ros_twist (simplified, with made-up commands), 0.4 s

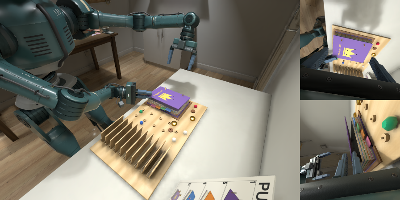R 435 166 74, 94 33 -9, -5 -15 -99, 12. L 545 317 192, -11 -36 -92, 96 -28 -1, 110. Base. Camera 664 -380 522, -30 72 -63, 93 37 -2

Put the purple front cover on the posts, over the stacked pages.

right_twist: {linear: {x: -0.065, y: -0.022, z: 0.023}, angular: {x: -0.03, y: 0.02, z: 0.00}}
right_gripper: {position: 0.012}
left_twist: {linear: {x: 0.000, y: 0.000, z: 0.000}, angular: {x: 0.00, y: 0.00, z: 0.00}}
left_gripper: {position: 0.110}
cmd_vel: {linear: {x: 0.000, y: 0.000}, angular: {z: 0.000}}
